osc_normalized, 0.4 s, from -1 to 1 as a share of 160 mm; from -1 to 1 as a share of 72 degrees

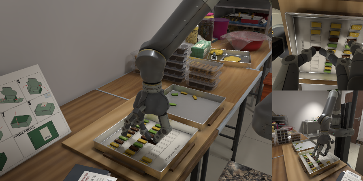R 413 328 85, -2 -1 -100, 99 15 -2, 8, tips 0 -17 175, 30 96 176, 0 14 177, -30 102 174. Camera -60 897 608, 63 -65 -43, -72 -69 -1

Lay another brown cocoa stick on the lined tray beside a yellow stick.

[-0.052, 0.106, -0.210, 0.000, -0.003, -0.005, 1.00, 0.000, 0.000, 0.000, 0.000, 0.000, 0.000, 0.000, 0.000, 0.000, 0.000, 0.000, 0.000]
